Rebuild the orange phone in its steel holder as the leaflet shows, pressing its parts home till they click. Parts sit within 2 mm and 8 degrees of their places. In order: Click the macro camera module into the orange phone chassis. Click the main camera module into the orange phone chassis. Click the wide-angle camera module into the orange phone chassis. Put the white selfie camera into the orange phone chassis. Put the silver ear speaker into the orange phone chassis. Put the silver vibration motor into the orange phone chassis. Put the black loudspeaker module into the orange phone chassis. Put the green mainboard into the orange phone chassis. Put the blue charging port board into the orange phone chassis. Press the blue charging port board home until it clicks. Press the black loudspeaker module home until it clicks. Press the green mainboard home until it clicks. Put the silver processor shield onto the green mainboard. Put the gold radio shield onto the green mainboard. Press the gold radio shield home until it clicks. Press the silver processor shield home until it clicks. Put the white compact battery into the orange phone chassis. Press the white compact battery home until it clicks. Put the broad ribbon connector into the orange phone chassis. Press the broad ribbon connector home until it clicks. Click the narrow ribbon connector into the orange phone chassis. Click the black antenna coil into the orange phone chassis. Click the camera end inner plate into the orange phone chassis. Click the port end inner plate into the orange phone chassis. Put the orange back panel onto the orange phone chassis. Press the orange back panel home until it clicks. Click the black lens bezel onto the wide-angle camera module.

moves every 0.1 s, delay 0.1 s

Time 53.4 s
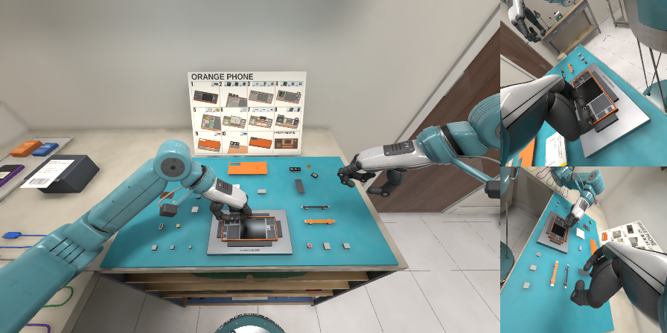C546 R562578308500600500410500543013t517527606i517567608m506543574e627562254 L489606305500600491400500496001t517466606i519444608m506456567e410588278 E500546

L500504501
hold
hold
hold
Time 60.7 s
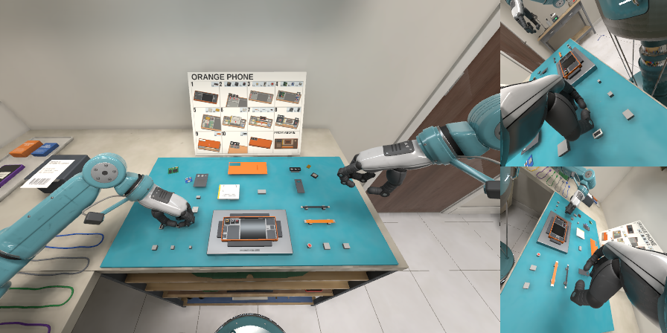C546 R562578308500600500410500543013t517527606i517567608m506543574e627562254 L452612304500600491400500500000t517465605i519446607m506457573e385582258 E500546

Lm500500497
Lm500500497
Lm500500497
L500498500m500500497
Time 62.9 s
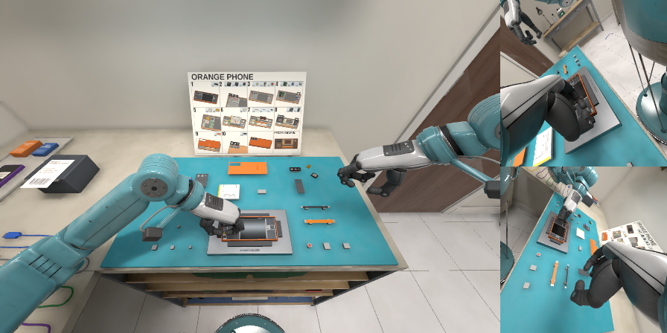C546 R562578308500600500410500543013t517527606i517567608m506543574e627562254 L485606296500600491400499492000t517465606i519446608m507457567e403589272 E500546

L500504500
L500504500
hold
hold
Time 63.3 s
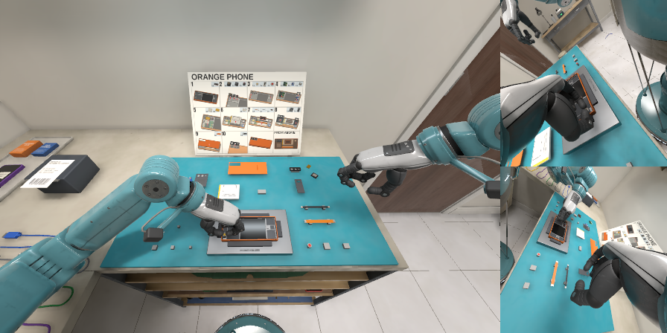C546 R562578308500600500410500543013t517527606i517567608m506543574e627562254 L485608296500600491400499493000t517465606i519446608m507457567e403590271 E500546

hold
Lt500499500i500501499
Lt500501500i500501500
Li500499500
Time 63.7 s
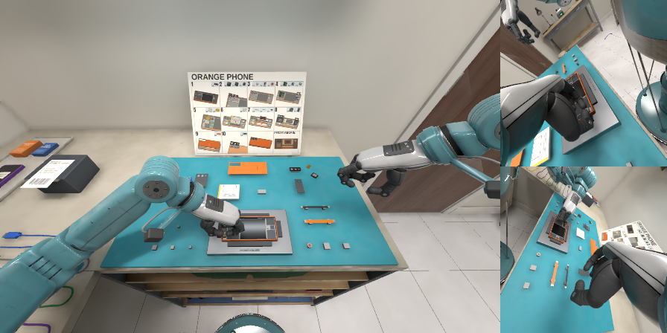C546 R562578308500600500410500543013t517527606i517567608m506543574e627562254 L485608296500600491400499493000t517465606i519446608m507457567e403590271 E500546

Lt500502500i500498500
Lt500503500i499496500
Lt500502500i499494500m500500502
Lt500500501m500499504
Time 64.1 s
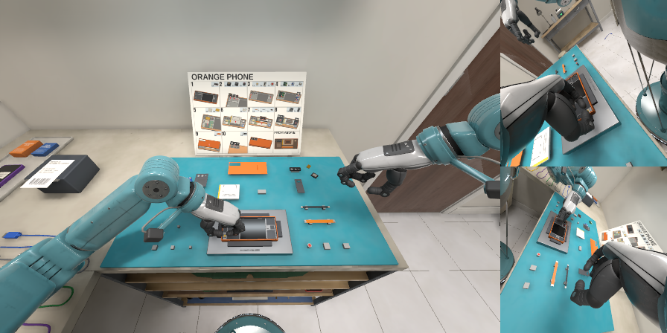C546 R562578308500600500410500543013t517527606i517567608m506543574e627562254 L485608296500600491400499493002t517467606i518443608m507457567e403590271 E500546

hold
Lt500499500m500499504
hold
hold
L497489500t501502500i500498500m500500502
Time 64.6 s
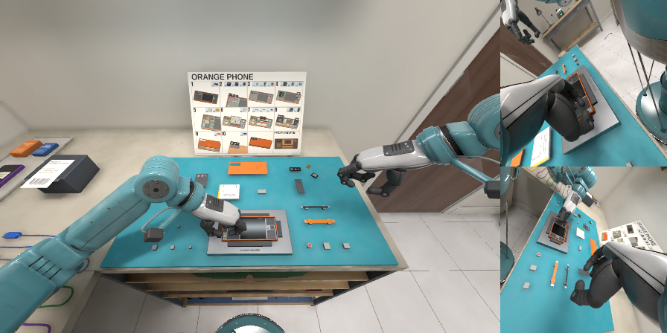C546 R562578308500600500410500543013t517527606i517567608m506543574e627562254 L485608296500600491400499493004t517466606i518439608m507456572e403590271 E500546

L491479501500501500500e498494506
L475481505500502500500t500502500
L459491507500502500500m500501501
L450497509500502499500
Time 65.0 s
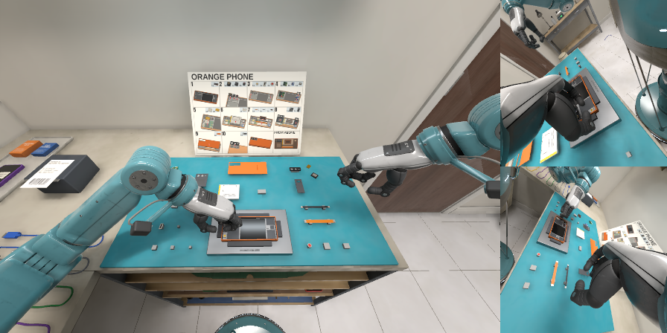C546 R562578308500600500410500543013t517527606i517567608m506543574e627562254 L480602296500600491400499494007t518468606i518438608m507456574e401587272 E500546

L448499509500502500500
L448500509500502500500
L449501509500502500500
L453506508499502500500
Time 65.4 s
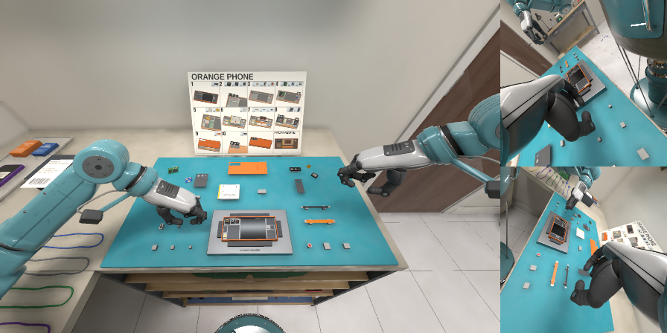C546 R562578308500600500410500543013t517527606i517567608m506543574e627562254 L458601300501600492400501497007t517469606i518437608m507457574e386580262 E500546

L460512507
L473517505500501501500
L485519502
L494513501
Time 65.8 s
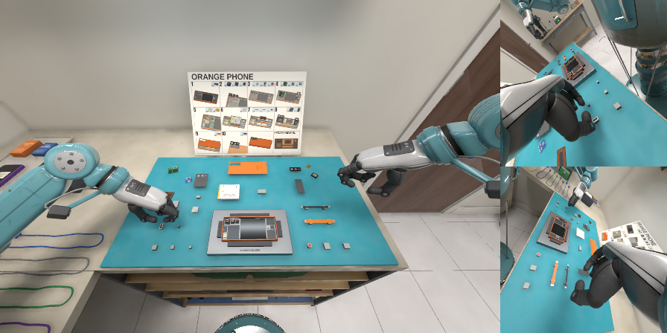C546 R562578308500600500410500543013t517527606i517567608m506543574e627562254 L442605303501600491400501499007t517469606i518437608m507457574e379576254 E500546

hold
hold
hold
hold
L501504500
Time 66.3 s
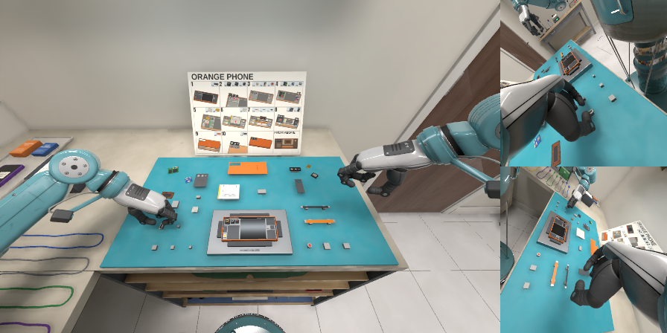C546 R562578308500600500410500543013t517527606i517567608m506543574e627562254 L440608303500600491400500499007t517469606i518437608m507457574e379576253 E500546

L501509500
L500510500
L500508500
hold
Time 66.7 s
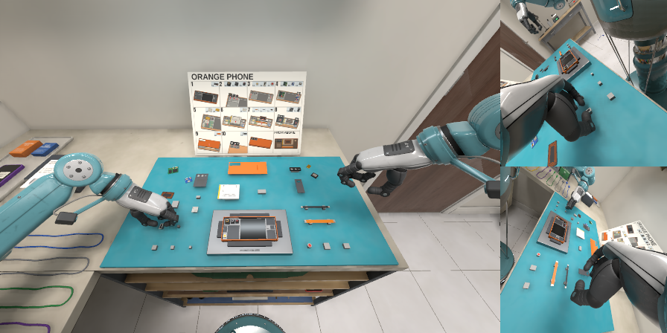C546 R562578308500600500410500543013t517527606i517567608m506543574e627562254 L440611303500600492400500499007t517469606i518437608m507457574e379577252 E500546

L500502500
hold
L500500500t500495500i500505500
hold
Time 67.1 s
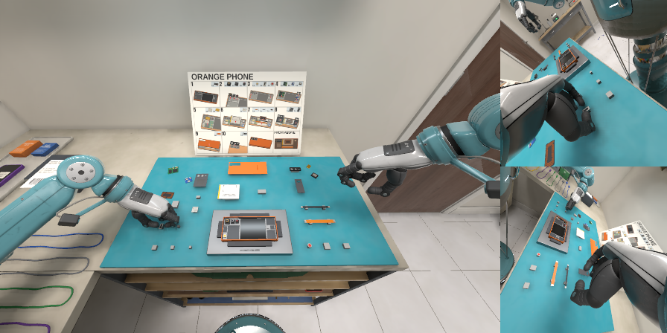C546 R562578308500600500410500543013t517527606i517567608m506543574e627562254 L440612304500600492400500499007t517468606i518437608m507457574e379577252 E500546

Li500505499
Li501506499
Li501505500
Lt500499500i500505500
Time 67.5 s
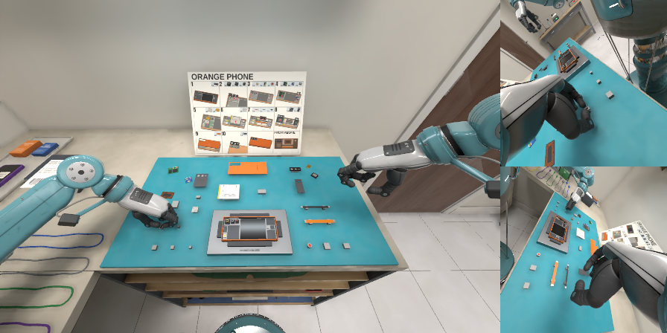C546 R562578308500600500410500543013t517527606i517567608m506543574e627562254 L440612303500600491400500499000t517464606i518443608m507457574e379577252 E500546

Lt500502500i500500499
Lt500499498i500501498m500500498
Lt501499498m500500497
Lt501497499i501503499
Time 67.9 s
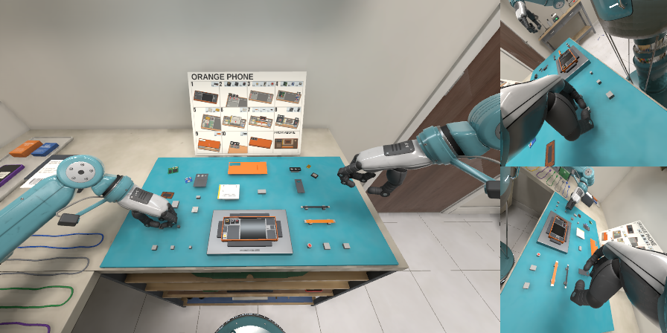C546 R562578308500600500410500543013t517527606i517567608m506543574e627562254 L440612304500600492400500499000t517465606i519445607m507457574e379577252 E500546

Lm500500497
Lm500500497
Li500503499m500500497
L500498500m500500497
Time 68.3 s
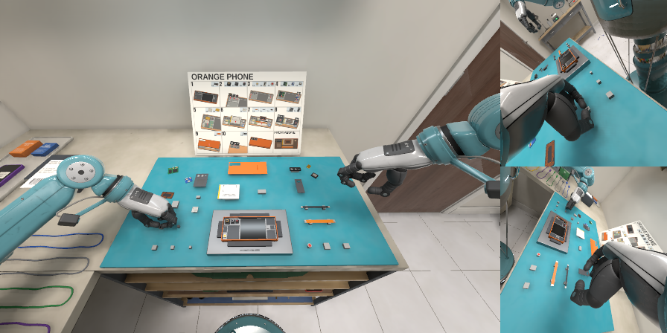C546 R562578308500600500410500543013t517527606i517567608m506543574e627562254 L440612304500600492400500499000t518465606i519446608m507457570e379577252 E500546

L500494500
L500484500
L501472500
L512470499500501500500
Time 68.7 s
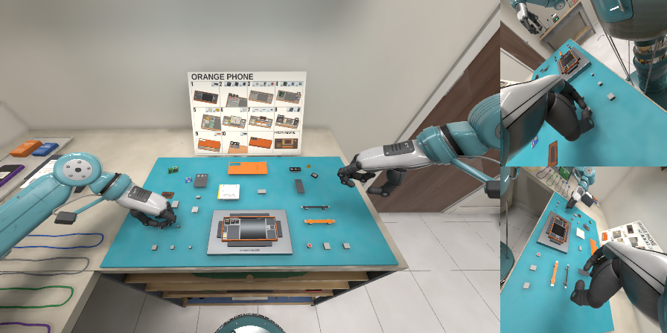C546 R562578308500600500410500543013t517527606i517567608m506543574e627562254 L441609303500600491400500499000t518465607i519446608m507457567e379576253 E500546

L530478498
L545488497
L551495496
L553499496
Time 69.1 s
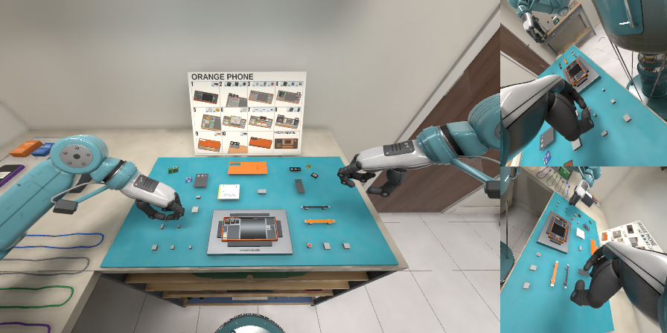C546 R562578308500600500410500543013t517527606i517567608m506543574e627562254 L454599302500600491400500500000t518465607i519446608m507457567e386579264 E500546

L553500496
L551502496
L547506497
L537512498500501499500
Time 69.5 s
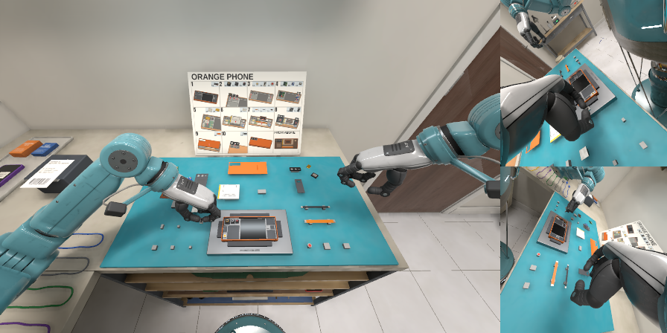C546 R562578308500600500410500543013t517527606i517567608m506543574e627562254 L474600301500600491400500500000t518465607i519446608m507457567e397583272 E500546

L523517498
L510515499
L503508499
hold
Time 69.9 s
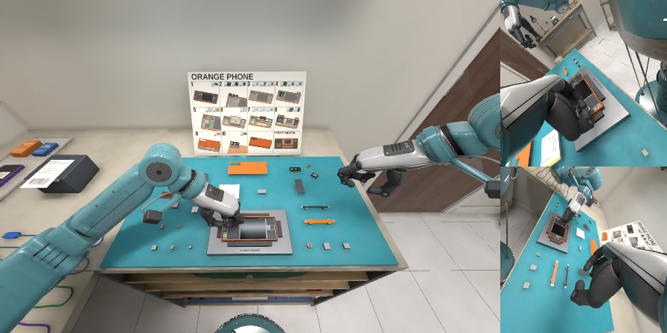C546 R562578308500600500410500543013t517527606i517567608m506543574e627562254 L485605300500600491400500501000t518465607i519446608m507457567e405587275 E500546

hold
hold
L499502500500502500500
L500504500500504500500
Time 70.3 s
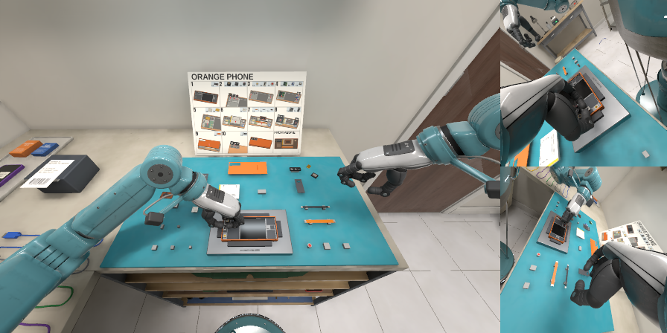C546 R562578308500600500410500543013t517527606i517567608m506543574e627562254 L485606300500600491400500501000t518465607i519446608m507457567e405588275 E500546

L500505500500504500500
L500504500
L500502500
hold
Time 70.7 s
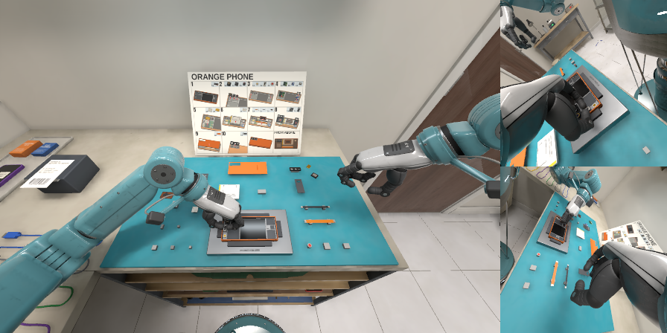C546 R562578308500600500410500543013t517527606i517567608m506543574e627562254 L485608300500600491400501506000t518465607i519446608m507457567e405588275 E500546

hold
Lt499499499i500501499
Lt499500500i500501500
Lt500501500i500499500
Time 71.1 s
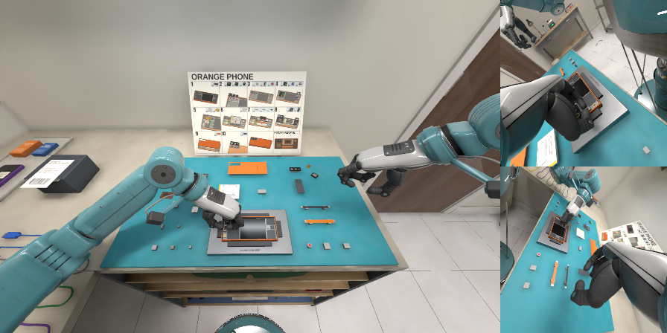C546 R562578308500600500410500543013t517527606i517567608m506543574e627562254 L485608300500600491400500506000t518465606i519446608m507457567e405588275 E500546

Lt501502500i500498500
Lt501503501i500497500
Lt500504500i499496500
hold
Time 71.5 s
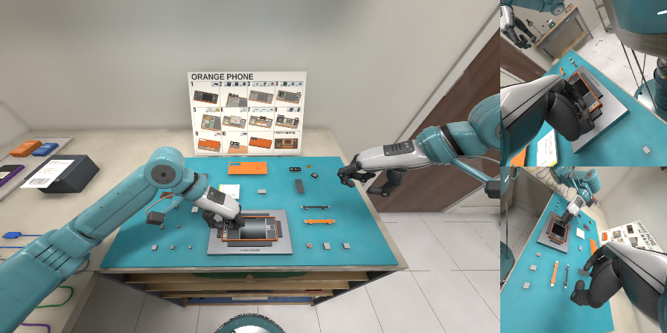C546 R562578308500600500410500543013t517527606i517567608m506543574e627562254 L485608300500600491400500506001t518467606i519444608m507457567e405588275 E500546

Lt500503500
Lt500501500i500499500
Li500499500m500500501
Lt500499500
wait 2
R492509495499496501500t500501500 L498489500500497500500t499507502i499493500m500500503
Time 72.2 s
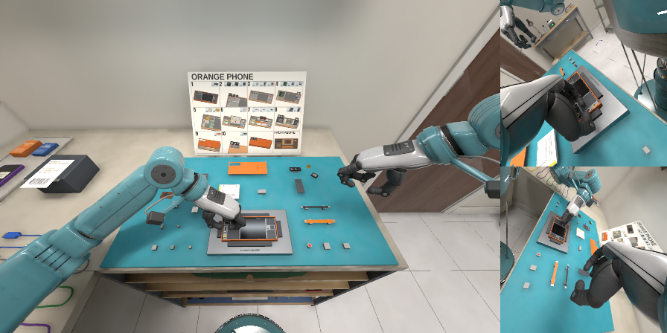C546 R562578308500600500410500543013t517527606i517567608m506543574e627562254 L485608300500600491400500506005t518468606i518441608m507457568e405588274 E500546

R483519489498492501500t501506498i501495498m500500499 L493478500501494500500i499492500m500500504
R475527483498488501500t500502500i500498500m500500501 L478477502502490500500t499505500m499500505e483492494
R470532479497485501500t500504499i500496499m500500499 L462482503502487501500t500500499
R467535477497484501500t501510496i502491496m500500497 L453487504502486501500
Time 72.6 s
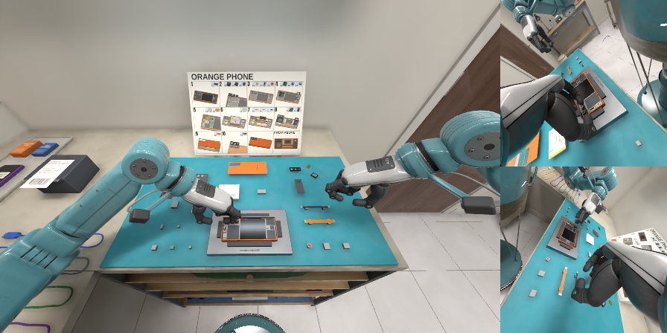C546 R554586303499600498405500531009t518530606i518564607m506543574e625566254 L478600301501600493400500495015t517475607i517433608m506457572e402586274 E500546

R467535477497485501500t500499500i500499500m500501500 L451489504502486500500m500500501
R469534479497485500500t501504499i501495499m500500499 L450490504502487500500
R473533482497486500500t500495503i499504503m500500502 L450491504502487501500
R480529487498490500500i499503502 L453492504502487501500
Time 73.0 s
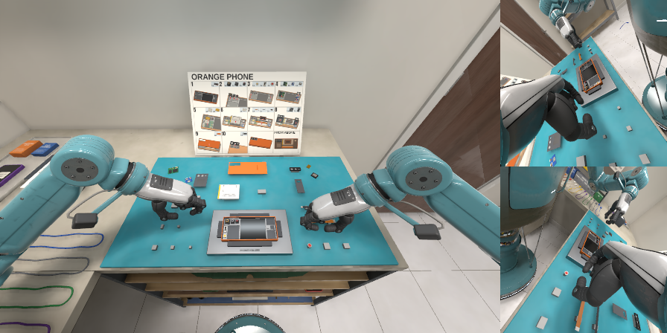C546 R540601294500600493400500508003t518534605i519560606m506544573e619576257 L458595303501600497403501475014t517473607i517433608m506457574e385579262 E500546

R488523492499494500500 L457492504502488501500
R495513497499497500500m500500501 L465493503501490501500
R499505499 L474495502501493501500e488485481
L486497502501496501500
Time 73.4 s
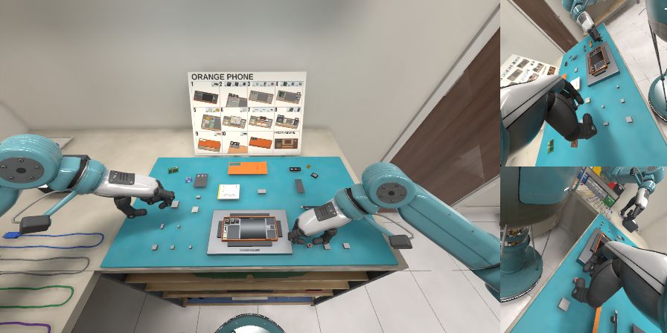C546 R536609291500600491400500500007t518531607i518563608m506543574e614582258 L441592304501600499409500459014t517473607i517433608m506457574e373569249 E500546

hold
hold
hold
R502503499501499501500
R503505499
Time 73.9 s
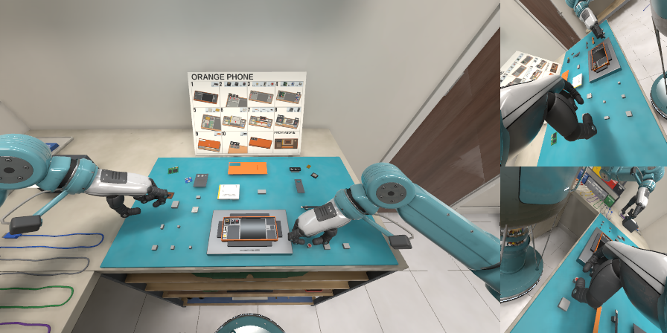C546 R536609291500600491400500500007t518531607i518563608m506543574e615582257 L439592305500600500410500457014t517473607i517433608m506457574e372567246 E500546

R502507499
R501507500
R500505500
hold
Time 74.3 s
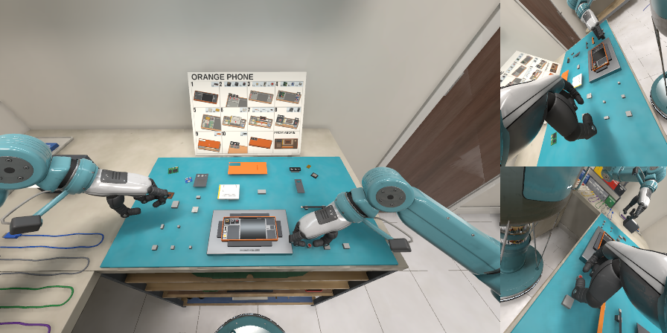C546 R537612290499600491400499499007t518531607i518563608m506543574e615582256 L439592305500600500410500457014t517473607i517433608m506457574e372567246 E500546

hold
Rt500503500i501497500
Rt500505500i501495500
hold
Ri500495500
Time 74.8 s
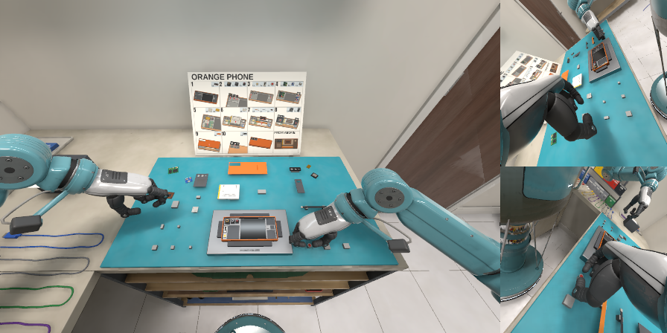C546 R537612290499600491400499499004t518533607i518561608m506543574e615582255 L439592305500600500410500457014t517473607i517433608m506457574e372567246 E500546

Ri500495500
Ri500495500
Rt500502500i501495500
Rt500499499i500499499
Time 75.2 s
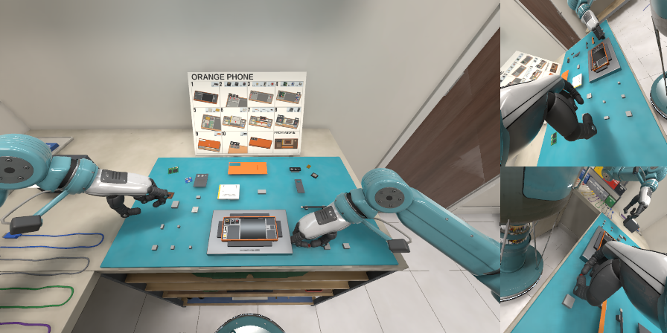C546 R537612291499600491400499499000t518536607i518556608m506543574e615582255 L439592305500600500410500457014t517473607i517433608m506457574e372567246 E500546

Rt500501498i500498498m500500497
hold
Rt500504499i500497499m500500497
Rm500500497
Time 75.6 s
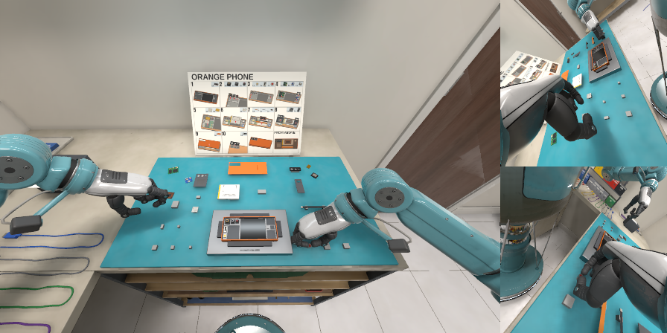C546 R537612291499600491400499499000t518535606i519555608m506543572e615582255 L439592305500600500410500457014t517473607i517433608m506457574e372567246 E500546

Rm500500497
R500500500t501503499m500500497
R500496500m500500497
R500490500
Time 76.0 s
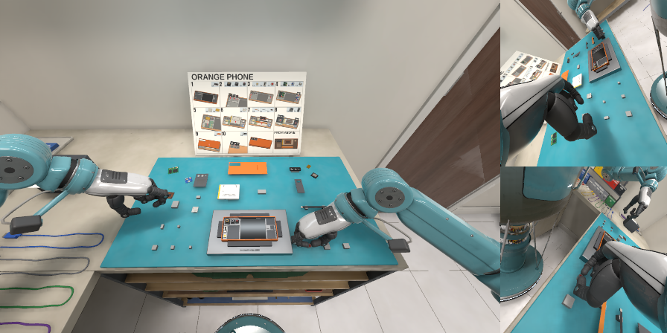C546 R537612291499600491400499499000t518535607i519555608m506544569e615582256 L439592305500600500410500457014t517473607i517433608m506457574e372567246 E500546

R498477501
R493469503
R478476510
R462489518
